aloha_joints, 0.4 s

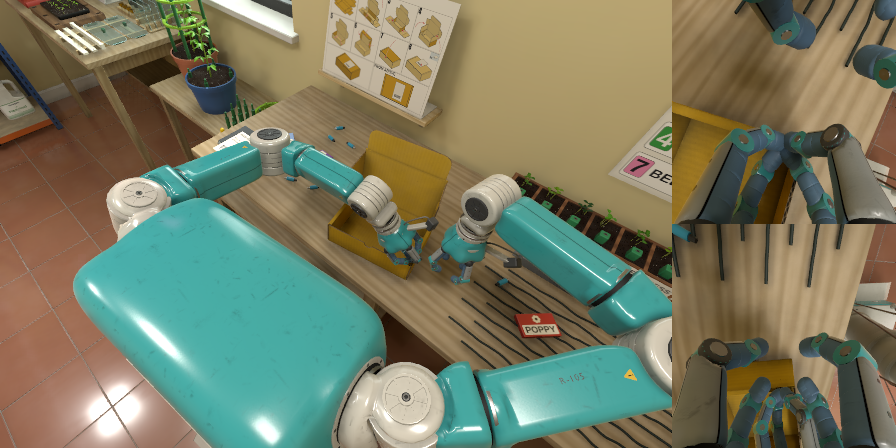R joints 94 72 -72 122 105 -89 -62, 391 -232 131, 1 0 -100, -68 73 0, 40, tips 0 -27 123, 26 0 123, 0 26 123, -26 0 123. L joints 85 16 -66 101 -117 69 -12, 397 -149 77, 21 -53 -82, -44 -80 40, 1, tips 0 7 118, 6 0 119, 0 -7 117, -3 0 116. Torso joints 312. Base. Camera -51 -229 733, 51 34 -79, 59 -81 3
[1.490, 0.280, -1.149, 1.756, -2.038, 1.204, -0.210, 0.01, 0.000, 0.007, 0.118, 0.006, 0.000, 0.119, 0.000, -0.007, 0.117, -0.003, 0.000, 0.116, 1.645, 1.250, -1.251, 2.133, 1.827, -1.551, -1.076, 0.32, 0.000, -0.027, 0.123, 0.026, 0.000, 0.123, 0.000, 0.026, 0.123, -0.026, 0.000, 0.123, 0.312, 0.000, 0.000, 0.000]

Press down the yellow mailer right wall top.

[1.477, 0.275, -1.166, 1.740, -2.028, 1.207, -0.220, 0.08, 0.000, 0.013, 0.121, 0.006, 0.000, 0.123, 0.000, -0.010, 0.121, -0.010, 0.000, 0.122, 1.645, 1.249, -1.252, 2.127, 1.828, -1.552, -1.081, 0.32, 0.000, -0.027, 0.123, 0.026, 0.000, 0.123, 0.000, 0.027, 0.123, -0.026, 0.000, 0.123, 0.311, 0.000, 0.000, 0.000]
